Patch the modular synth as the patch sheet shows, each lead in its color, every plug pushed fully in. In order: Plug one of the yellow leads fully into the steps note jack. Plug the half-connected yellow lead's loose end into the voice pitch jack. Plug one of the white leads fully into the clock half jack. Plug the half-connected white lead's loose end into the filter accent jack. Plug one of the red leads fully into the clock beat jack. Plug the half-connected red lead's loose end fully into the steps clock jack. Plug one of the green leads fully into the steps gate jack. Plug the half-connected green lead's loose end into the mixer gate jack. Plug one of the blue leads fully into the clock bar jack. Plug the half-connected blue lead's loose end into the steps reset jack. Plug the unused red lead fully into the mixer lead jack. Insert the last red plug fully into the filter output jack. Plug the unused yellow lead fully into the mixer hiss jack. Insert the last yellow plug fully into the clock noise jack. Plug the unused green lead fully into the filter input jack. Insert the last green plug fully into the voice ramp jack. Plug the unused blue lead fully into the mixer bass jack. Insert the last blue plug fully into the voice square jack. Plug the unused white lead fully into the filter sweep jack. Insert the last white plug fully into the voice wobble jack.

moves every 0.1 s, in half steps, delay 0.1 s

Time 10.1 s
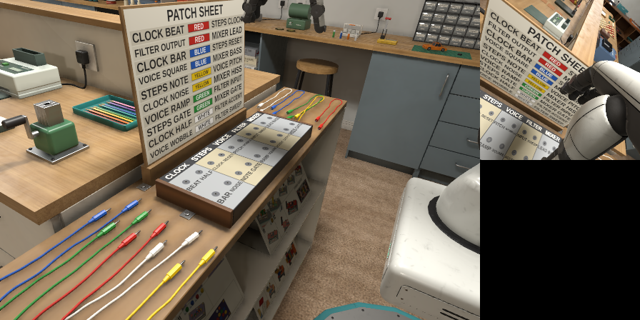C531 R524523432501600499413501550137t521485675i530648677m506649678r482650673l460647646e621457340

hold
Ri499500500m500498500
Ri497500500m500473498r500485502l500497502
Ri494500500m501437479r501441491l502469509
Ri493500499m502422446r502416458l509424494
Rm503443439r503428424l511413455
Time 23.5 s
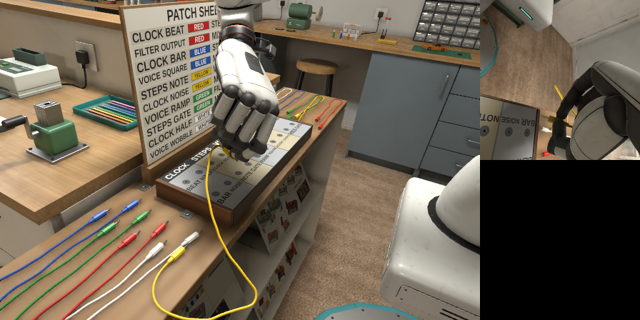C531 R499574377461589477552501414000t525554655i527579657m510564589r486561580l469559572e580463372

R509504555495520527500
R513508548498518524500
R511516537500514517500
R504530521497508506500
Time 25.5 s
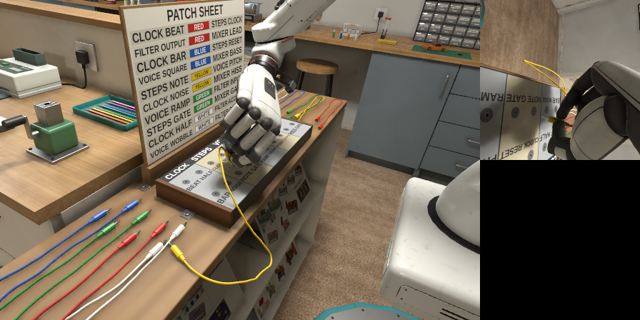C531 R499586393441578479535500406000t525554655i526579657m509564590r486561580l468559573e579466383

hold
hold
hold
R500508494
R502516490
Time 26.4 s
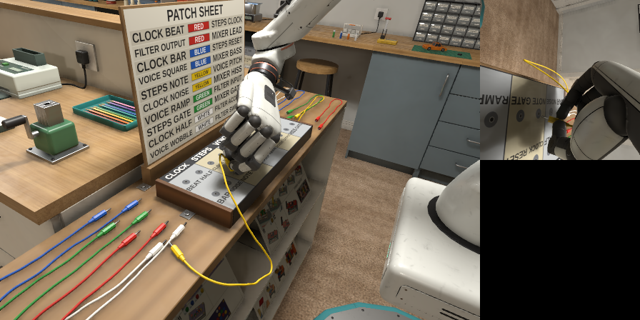C531 R499590392441578478535500406000t524554655i526579657m509564590r486561580l468559573e578467384

Rt501504498l501500500
Rt502505498i501494497
Rt502506497i501493496
R504498501t502507497i501492496m500500499
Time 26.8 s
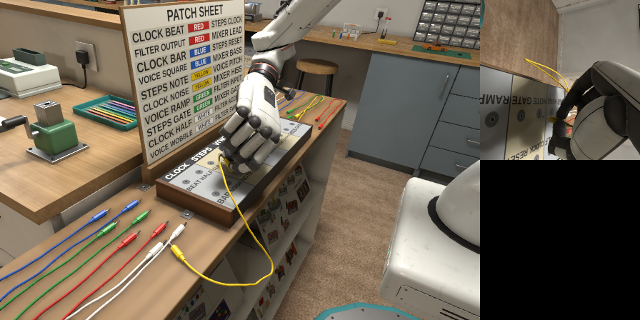C531 R499590392441578478535500406000t524554655i526579657m509564590r486561580l469559573e578467384

R508496503t502508496i501491495
R508496503t502509496i502491495
R508498503t501506497i501494496l500500499
R507500502t501504499i501496498
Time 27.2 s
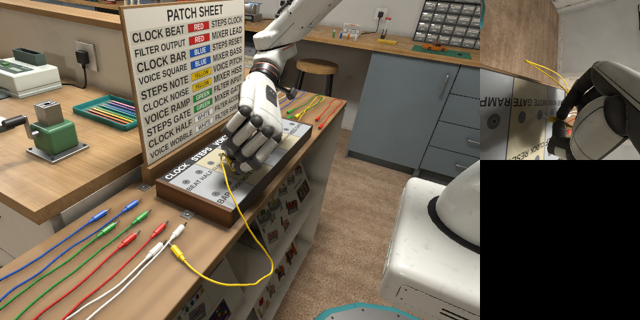C531 R500590392441578478535500406000t525554655i526579657m509564589r486561580l469559573e579467384

R507502502l501500500
R506502503m500500501
R506502503r500500501l501500501
R507502502499500501500
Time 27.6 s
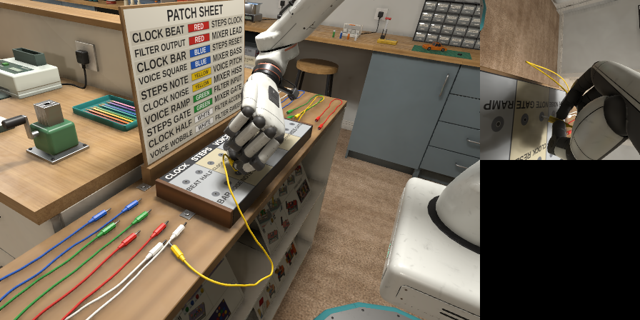C531 R502590393441578478535500406000t525554655i526579657m509564589r486561580l469559572e579467384

R510500502497500506500
R513498504497500508500
R515500505498500510500t501504498
R514502503497500511500
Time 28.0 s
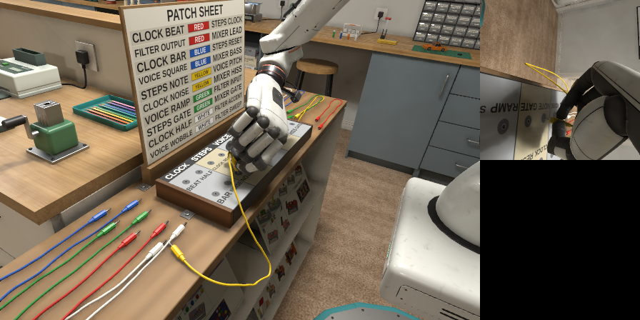C531 R503590393438575477535500406000t525554655i526579657m509564590r486561580l469559573e580467385

R511502503496500510500
R508502503t501505498i501495497r500500499
Rt501506497i501494496
Rt501505498i501495497m500500499
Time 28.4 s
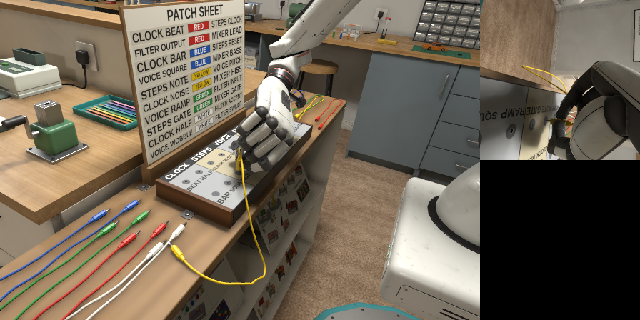C531 R505590394434571475535500406000t525554655i526579657m509564590r486561580l469559573e581467386

hold
Rt501504498i501496498
Rt501505497i500495497
Ri501494497
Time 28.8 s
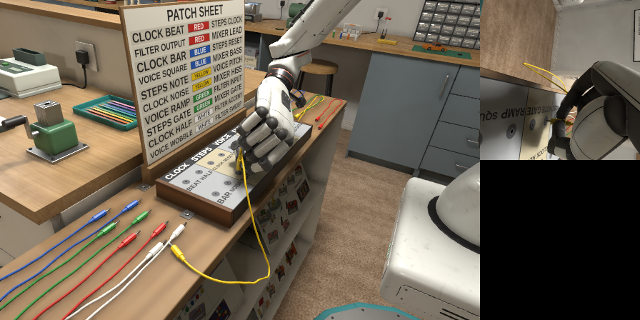C531 R505591394434571475535500406000t525554655i526579657m509564589r486561580l469559573e581467386

Rt501506497l500500499
Rt501504499i501496498
Rt501506498i501494497m500500501l501500500
R500500503t502509496i502491495r499500501l501500501
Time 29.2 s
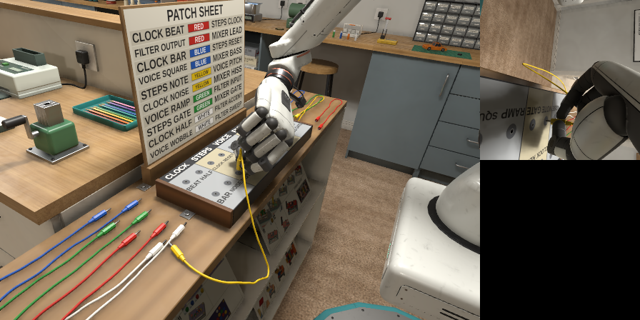C531 R505591394434571475535500406000t525554655i526579657m509564589r486561580l468559572e581467386

R499504504t502510495i502490494r499500500
R500508503t502509496i502491495
R500510500t502511495i502489494m500500499
R501510499t502513493i502488493l500500499
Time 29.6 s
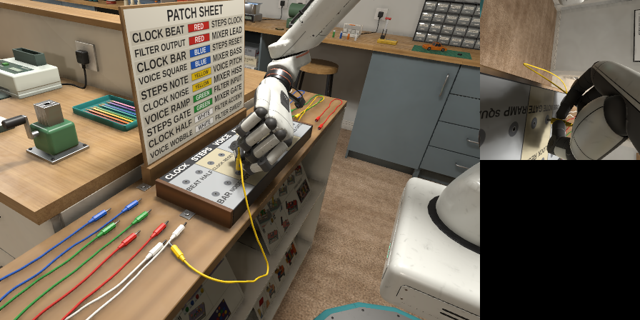C531 R505591395434571475535500406000t525554655i526579657m509564590r485561580l469559573e580468387

R501510499t502514493i502486492r500501499
R500512500t503516492i502484491
R500514500t504518491i504483490
R500514500
